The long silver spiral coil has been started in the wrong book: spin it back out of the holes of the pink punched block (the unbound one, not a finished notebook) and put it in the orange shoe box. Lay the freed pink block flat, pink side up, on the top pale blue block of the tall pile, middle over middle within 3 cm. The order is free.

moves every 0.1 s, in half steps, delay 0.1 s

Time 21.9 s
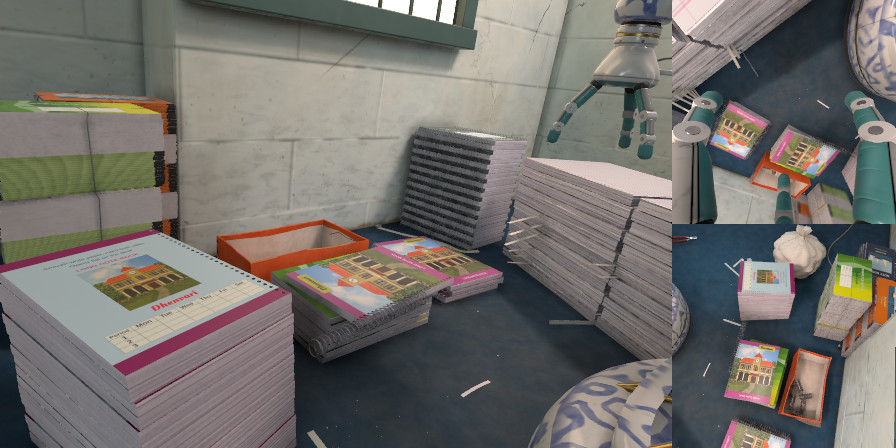C519 R616518435500600500421500439142t500418647i571541647m429541647e674445406

hold
R499504498
R499518498e500518500
R500536500e500536500
R500554500e501552497
R500558500e501556497
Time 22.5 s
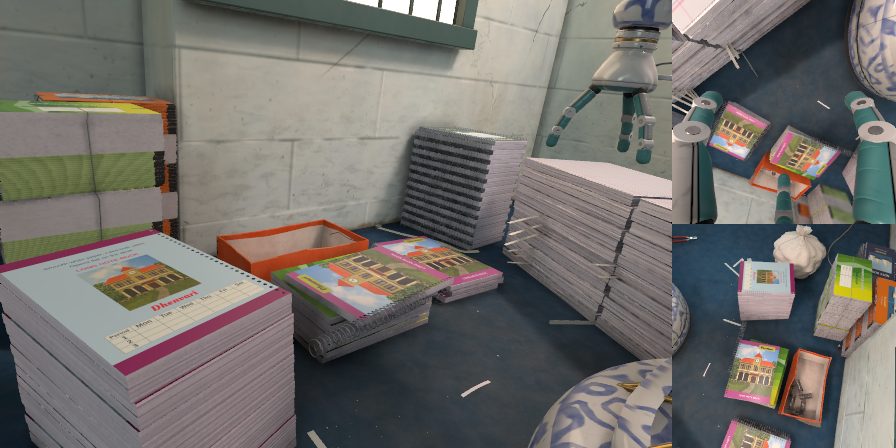C519 R616521435500600500421500439142t500418647i571541647m429541647e674448406

R499556498e501554497
R501552497e502552499
R499552498e502552499
R499544498e501550502
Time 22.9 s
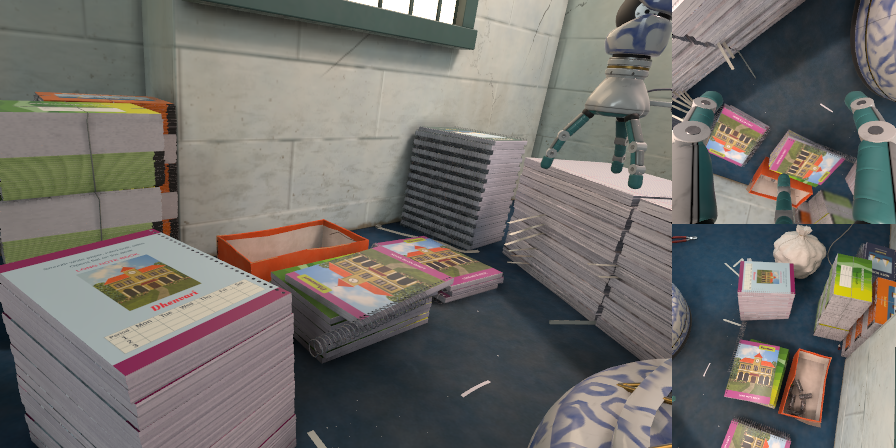C519 R616531435500600500421500439142t500418647i571541647m429541647e674457406

R499528498e501538502
hold
hold
hold
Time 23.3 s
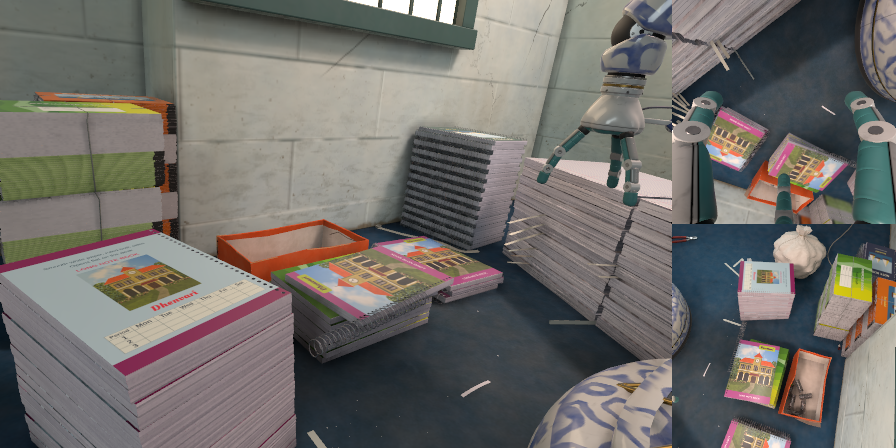C519 R616537435500600500421500439142t500418647i571541647m429541647e674464406

hold
R499502498
R491502494498502504500
R476506487494508509500e499512498
R458510478490514517500e498518497
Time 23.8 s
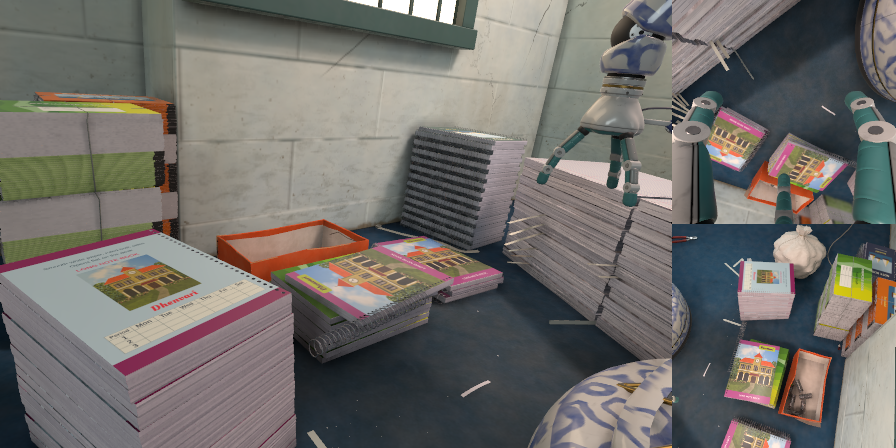C519 R615537435499600499420498440142t500418647i571541647m429541647e674465406

R441512468486518522500e497524495
R425514459481524528500e496532491
R414512453475532534500e496540488
R400510447467538540500e497546485
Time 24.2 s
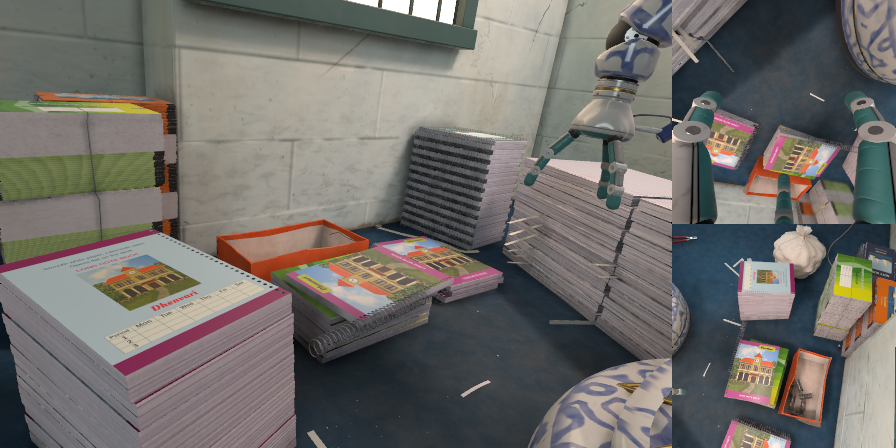C519 R606539430488599492416486448142t500418647i571541647m429541647e673468405

R390504443460544545500e495556479
R371490444455548551500e490564475
R355472445448552558500e487574470
R343452453440556564500e482582464
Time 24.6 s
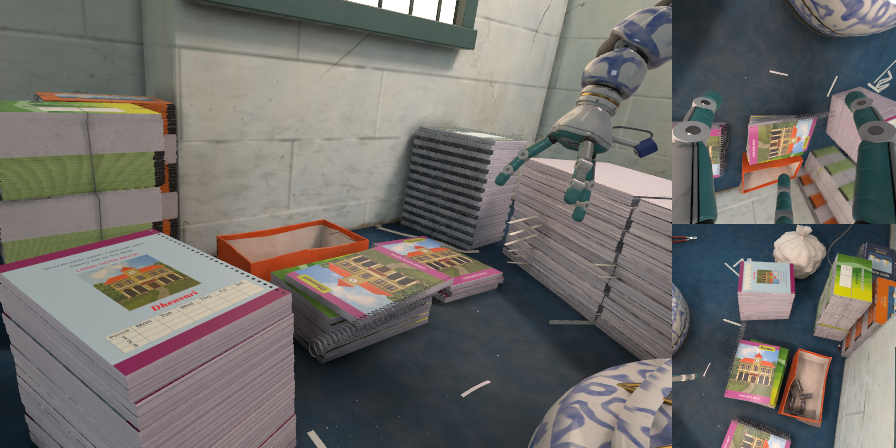C519 R587540420462590478413457475142t500418647i571541647m429541647e672477403

R346440463434560566500e479588456
R361436482425564564500e478592447
R379440501420568560500e476594437
R404456520414572555500e476594427
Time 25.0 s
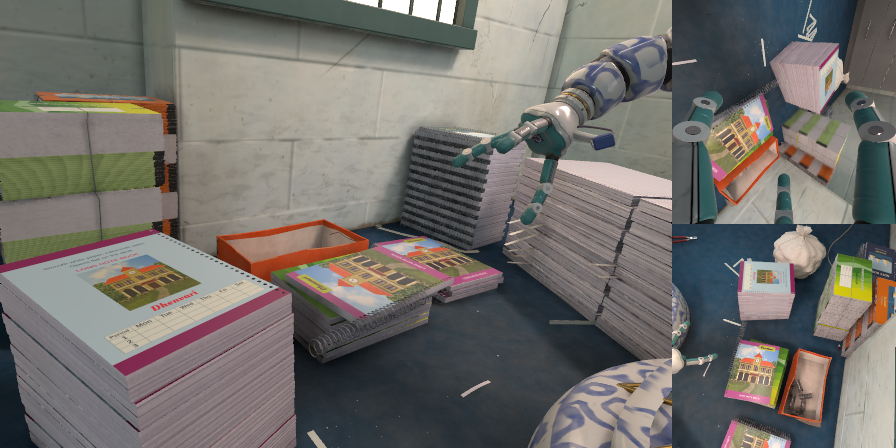C519 R560531413425558468434429524142t500418647i571541647m429541647e668491397

R429478535408572547500e477590418
R453508547405572542500e480586412
R474536554405570535500e479580407
R495568552406568526500e483572405
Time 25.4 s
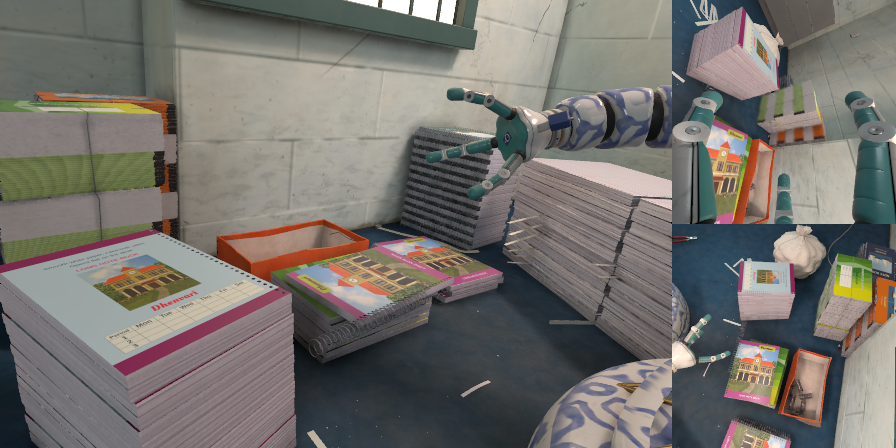C519 R546524418403519483475443578142t500418647i571541647m429541647e663506386

R511596541409564519500e484564404
R525622529411560513500e490554405
R534636513417556507500e493544410
R539642497423550502500e497536415
